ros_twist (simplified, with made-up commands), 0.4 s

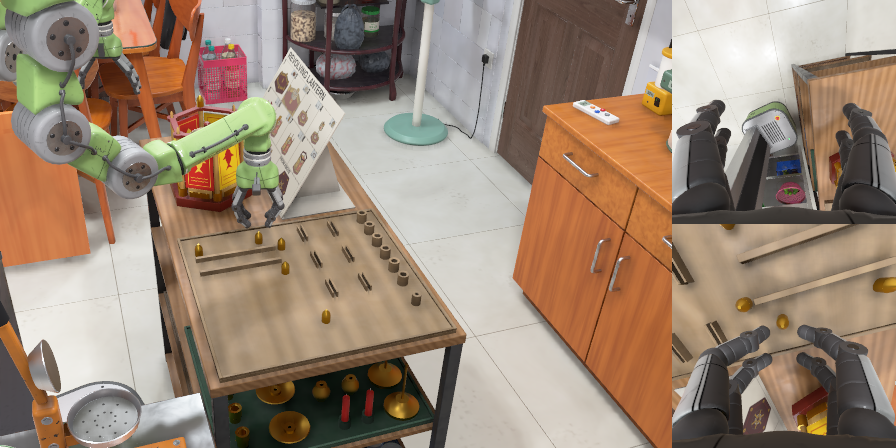R 478 -145 64, -1 1 -100, -87 49 1, 30, tips 19 -23 146, 18 23 147, -18 23 147, -18 -23 147. L 374 467 169, 0 0 -100, 89 -46 0, 126, tips 18 74 147, 18 -74 147, -18 -74 147, -18 74 147. Base. Camera -231 -1422 1028, 49 67 -56, 82 -56 4

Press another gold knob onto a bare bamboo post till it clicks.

right_twist: {linear: {x: -0.001, y: 0.000, z: -0.011}, angular: {x: 0.00, y: 0.00, z: 0.00}}
right_gripper: {position: 0.030}
right_thumb: {thumb_x: 0.000, thumb_y: 0.000, thumb_z: 0.000}
right_index: {index_x: 0.000, index_y: 0.000, index_z: 0.000}
right_middle: {middle_x: 0.000, middle_y: 0.000, middle_z: 0.000}
right_ring: {ring_x: 0.000, ring_y: 0.000, ring_z: 0.000}
left_twist: {linear: {x: 0.000, y: 0.000, z: 0.000}, angular: {x: 0.00, y: 0.00, z: 0.00}}
left_gripper: {position: 0.126}
left_thumb: {thumb_x: 0.000, thumb_y: 0.000, thumb_z: 0.000}
left_index: {index_x: 0.000, index_y: 0.000, index_z: 0.000}
left_middle: {middle_x: 0.000, middle_y: 0.000, middle_z: 0.000}
left_ring: {ring_x: 0.000, ring_y: 0.000, ring_z: 0.000}
cmd_vel: {linear: {x: 0.000, y: 0.000}, angular: {z: 0.000}}
